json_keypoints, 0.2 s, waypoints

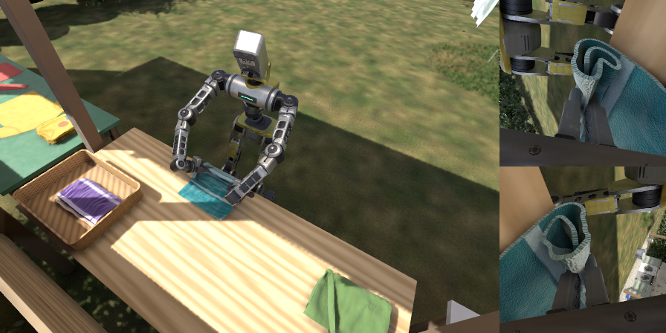R 421 -45 840, -72 40 -57, -62 2 79, 7. L 426 148 839, -75 -32 -58, 61 -2 -79, 7. Base. Camera 1137 570 1936, -59 -30 -75, -51 86 6
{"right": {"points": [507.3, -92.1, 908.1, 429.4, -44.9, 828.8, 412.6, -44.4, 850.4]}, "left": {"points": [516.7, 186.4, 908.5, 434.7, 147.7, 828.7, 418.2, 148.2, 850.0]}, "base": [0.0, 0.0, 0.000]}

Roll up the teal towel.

{"right": {"points": [512.1, -92.6, 905.8, 433.5, -45.4, 827.2, 417.5, -45.0, 847.9]}, "left": {"points": [521.6, 185.9, 906.0, 438.6, 147.2, 827.5, 423.6, 147.7, 847.1]}}
